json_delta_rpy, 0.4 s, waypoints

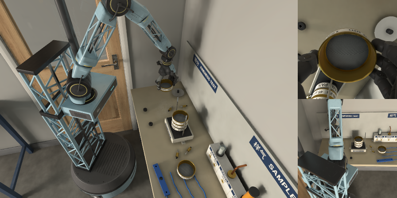R 501 356 201, 1 0 -100, 63 78 0, 97, tips 0 -62 176, 30 52 178, 0 59 178, -30 50 178. Base. Camera 689 -664 1093, -21 67 -71, 96 28 -2

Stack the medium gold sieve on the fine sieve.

{"arm": {"position": {"x": 59.1, "y": -91.8, "z": 100.2}, "rotation": {"roll": -0.2, "pitch": 0.6, "yaw": 4.2}, "grip": 0.54, "thumb": {"thumb_x": 0.0, "thumb_y": 27.1, "thumb_z": -2.0}, "index": {"index_x": 0.0, "index_y": -15.0, "index_z": -1.5}, "middle": {"middle_x": 0.0, "middle_y": -18.1, "middle_z": -0.8}, "ring": {"ring_x": 0.0, "ring_y": -16.0, "ring_z": -1.8}}, "base": {"forward": 0.1, "left": 0.0, "turn_left": 0.0}}
